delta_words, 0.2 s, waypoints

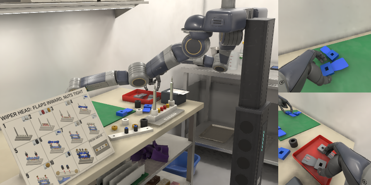R 81 559 2016, -9 93 -35, -96 0 27, 53, tips 15 13 125, 24 80 125, 6 80 126, -10 40 66, -21 38 59. L -364 592 1630, 15 93 34, 92 0 -40, 54, tips 15 -12 124, 24 -81 126, 6 -81 125, -10 -40 66, -21 -39 59. Base. Camera 1509, 0 28 96, 100 0 0

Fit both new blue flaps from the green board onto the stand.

R right 0 open 1t500500500i500500500m500500500r500500500l500500500 L down 11 tipaway 0 open 1t500500500i500499500r500500500l500500499 B500500500
